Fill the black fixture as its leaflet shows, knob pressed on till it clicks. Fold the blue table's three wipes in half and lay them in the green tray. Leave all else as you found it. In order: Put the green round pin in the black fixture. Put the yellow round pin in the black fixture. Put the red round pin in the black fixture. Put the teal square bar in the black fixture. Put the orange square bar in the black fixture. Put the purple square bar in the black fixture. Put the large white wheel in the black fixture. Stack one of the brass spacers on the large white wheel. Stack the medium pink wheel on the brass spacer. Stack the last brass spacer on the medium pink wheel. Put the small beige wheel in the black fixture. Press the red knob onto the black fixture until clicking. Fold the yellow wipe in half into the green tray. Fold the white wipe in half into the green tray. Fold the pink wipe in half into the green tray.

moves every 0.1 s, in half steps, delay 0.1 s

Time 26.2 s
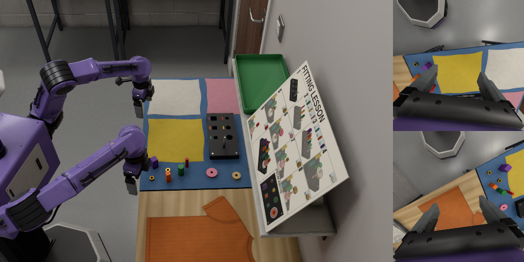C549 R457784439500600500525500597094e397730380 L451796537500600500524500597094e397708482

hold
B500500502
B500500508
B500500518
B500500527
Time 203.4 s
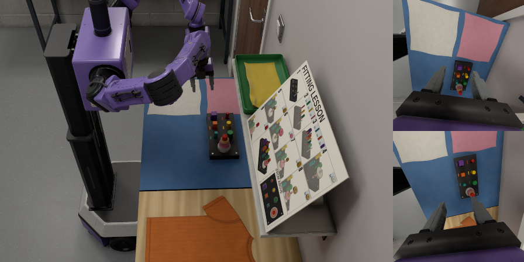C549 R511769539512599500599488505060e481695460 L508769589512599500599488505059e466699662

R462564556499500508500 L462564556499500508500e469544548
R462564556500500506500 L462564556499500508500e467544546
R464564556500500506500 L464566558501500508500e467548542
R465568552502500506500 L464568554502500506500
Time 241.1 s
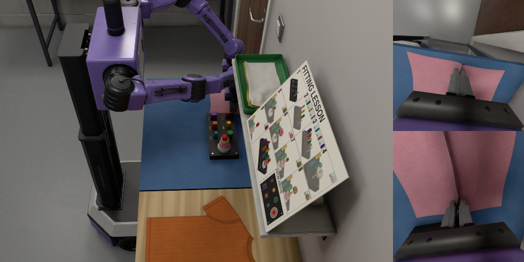C549 R550843583500600500600500503008e503753523 L549843632500600500600500502003e489739663

R502508498500500500497
hold
R498508498500500500497 L500506500
hold
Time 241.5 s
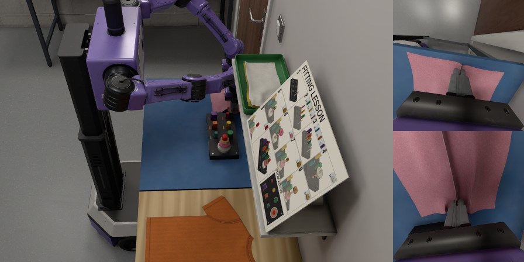C549 R551843583501600500600499503003e503753523 L549843632500600500600500502002e488739663

hold
hold
hold
R498506498
hold
hold
R498508498
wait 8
R498504498 L500504500500500498500
R498502498500500498500 L500502500500500496500
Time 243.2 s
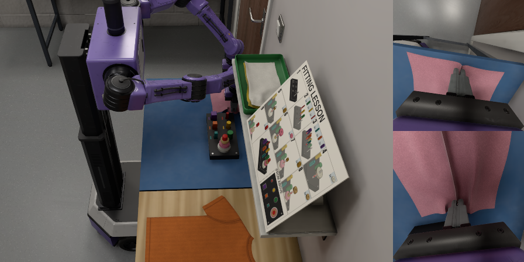C549 R551843583501600500600499503003e503753523 L549843632500600500600500502002e488739663

R498496498500502494500 L500496502501500492500
R498488498501502488500 L500488502501500488500
R500478500501500484500 L500476500501500484500
R498470498501500480500 L496470500501500480500
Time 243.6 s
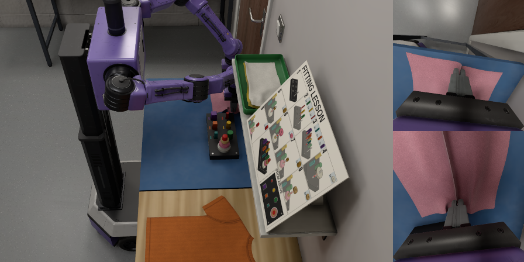C549 R550842583504600500600496502003e505751520 L549842633504600500600496502002e487738665

R496466498501500478500 L496464500501500478500
R494462498504500476500 L496462500502500476500
R494456498502500476500 L494456500504500476500
R492450499502500476500 L492450499504500476500
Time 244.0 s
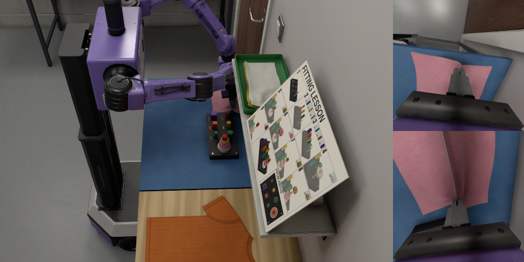C549 R550836583518598501598482502003e509743514 L549836632518598501598482502002e482733670

R490446499501500478500 L490446499502500476500e454486533
R488444497502500476500 L488444499502500476500e450492533
R488444497502500476500 L488442499502500476500e444494534
R486444499499500478500 L486442499502500476500
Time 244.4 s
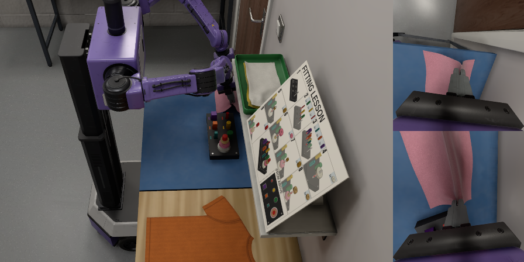C549 R548826582533595503595467502003e510732511 L547826632533594502594467502002e474730676

R480444497499500484500 L480442497501498484500
R474444494 L472446496501498492500
R466446494500500500500 L466446494500498500500
R462448492498498506500 L460448493498498506500
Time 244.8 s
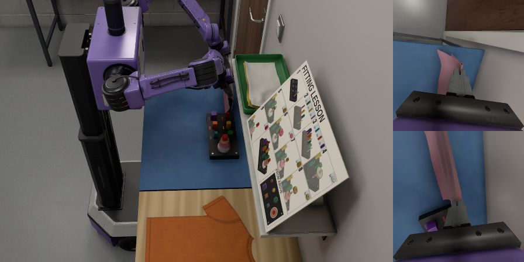C549 R545817582543590503590457502003e510723510 L544817632543590502590457502002e464729681

R456448491497498510500 L458448491499498510500
R457448489497498510500 L456448491499498510500
R457448485497498512500 L457448487499498512500
R461450479497498514500 L457450481499498514500
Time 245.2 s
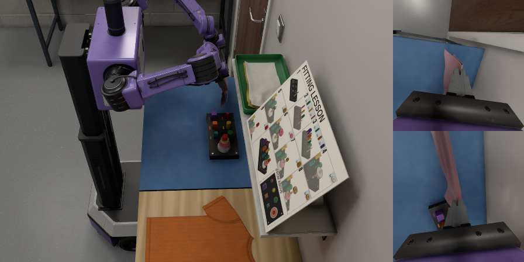C549 R537806581539592503592461504003e509715506 L536806631539592502592461504002e457727684

R464452474497500516500 L460452473499498516500
R466452468499500518500 L462452469499500518500
R466454466499500518500 L464454466499500518500
R466454466499500518500 L464456468499500518500
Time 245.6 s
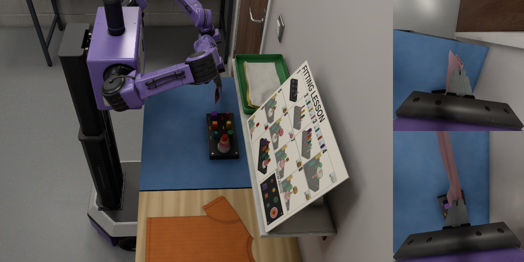C549 R530797577530595502595470505003e509709499 L528797627531595502595469505002e455725685

R470462470497500516500 L468462472499500516500
R475468476497500512500 L473468476499500514500
R483478483497500508500 L483476485499500510500
R491486489500502506500 L491486489e508496497
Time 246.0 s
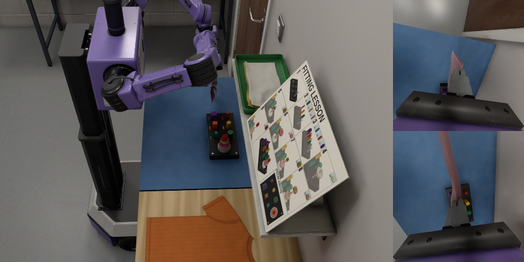C549 R524789571521598502598479505003e508706492 L522789621522598501597478505002e456721684

R496494494 L496492496500500504500
L498498498
hold
hold
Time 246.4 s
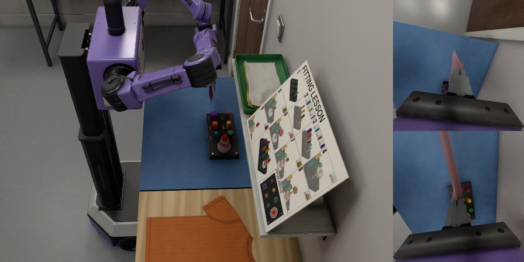C549 R523787570518598502598482504003e507705490 L521787620519598501598481505002e457721683

hold
hold
hold
hold
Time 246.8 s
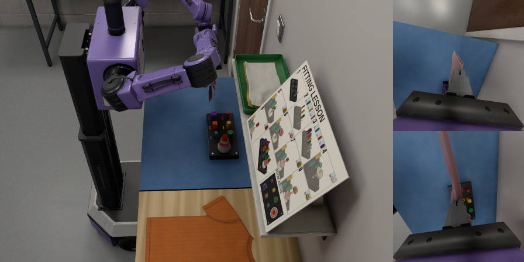C549 R523787570518598502598482504003e507705490 L521787620519598501598481505002e457720683

hold
hold
hold
hold
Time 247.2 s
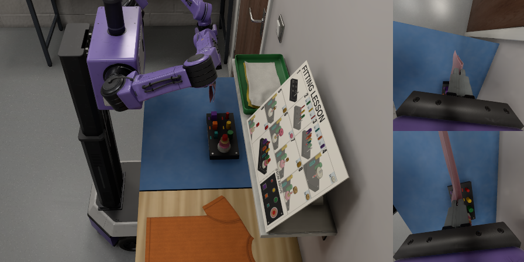C549 R523787570518598502598482504003e507705490 L521787620519598501598481505002e457720683

hold
hold
hold
hold
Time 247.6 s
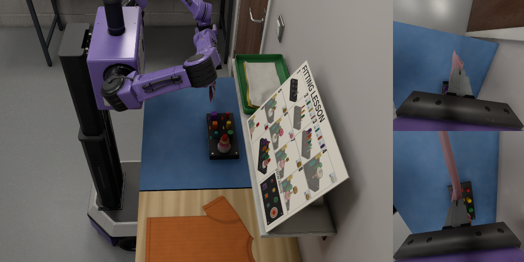C549 R523787570518598502598482504003e507705490 L521787620519598501598481505002e457720683

hold
hold
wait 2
R498494496 L500496496
R499488490 L499490490
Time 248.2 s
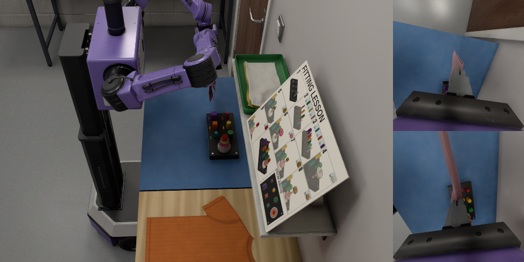C549 R523787570518598502598482504003e507705490 L521787620519598501598481505002e457720683

R499476478 L499478480502500498500
R500466468498500498500 L500466470
R501454456 L499452458
R499444448498498496500 L499442448500500498500
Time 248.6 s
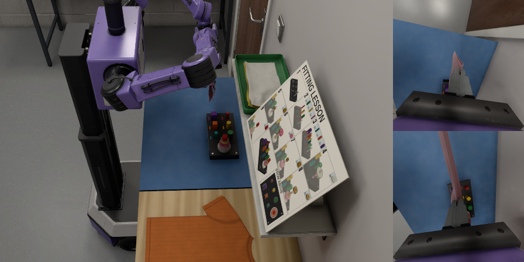C549 R523784568518598502598481504003e506703487 L521785618519598501598481505002e460718682

R500438442500500496500 L500438442500500496500
R500436440498500496500 L500434440500500496500
R500434440 L500434440500500496500e530452466
R500434440498500496500 L500432440500500496500e528452464
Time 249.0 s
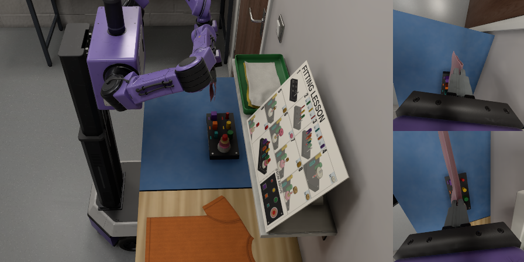C549 R523773557522598502598478505003e501697476 L520773607522598502597478505002e465709677

R500434440 L500434440e527450460
R500434440498500496500 L500432440500500496500e523448457
R500434440498500496500 L498434440
R500434440 L498432440500500496500
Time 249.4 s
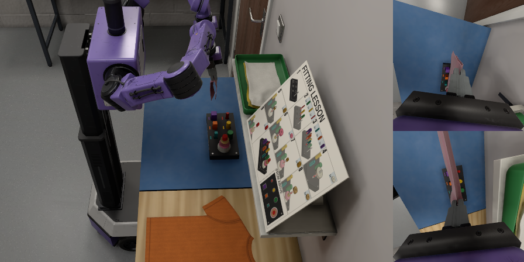C549 R523762547524597502597476505003e493692464 L520762597524597502597476505002e470700670

R502434440498500496500 L500432440500500496500
R504434442498500496500 L504432440500500496500
R506434442498500494500 L506432442500500494500e511458451
R510432444499500492500 L510432444501500492500e509462452
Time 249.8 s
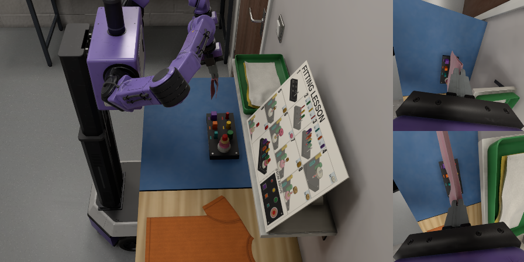C549 R523750536526596501596474505003e484690454 L520750586526597502596474505002e472690660

R513430447501500490500 L513430447501500488500e505464454
R517430451501500486500 L517430449501500486500
R519430451501502484500 L519428451501500484500
R521428451499502484500 L521428451501500484500
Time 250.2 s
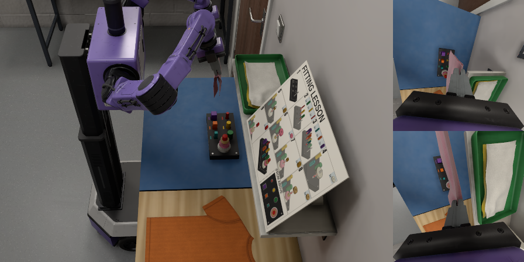C549 R525735525533595502594467505003e476690446 L522736575533595503594467505002e473683651

R523428451499500484500 L521428453499500484500
R525430454499500484500 L523428453501500484500e501474454
R529434456501500484500 L527434456501500484500
R533438458501500484500 L533440458501500484500
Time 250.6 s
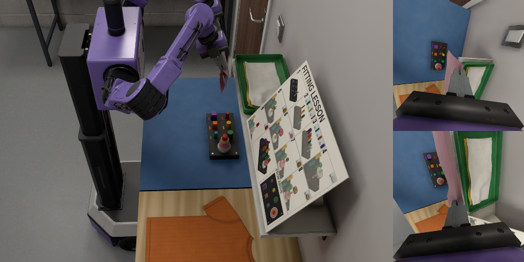C549 R529722516542591502591458505003e469690441 L526722566542591503591458505002e473677642

R542450463501500484500 L544452465501500484500
R554462469499500484500 L554460469501500484500
R568476476499502486500 L568474476501500484500
R577486483499502486500 L577486483499500484500e530514472
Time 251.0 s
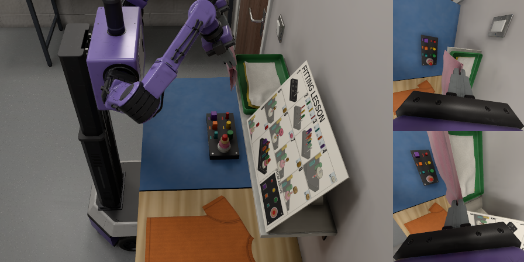C549 R536712509551586503586449505003e466690439 L533712558550587504586450504002e474674634

R585494487501500486500 L585496487499500484500e536522474
R589498488501500484500 L589500490501500484500e538524474
R589502488501500484500 L589502490501500484500
R587504490501500484500 L589504492501500486500
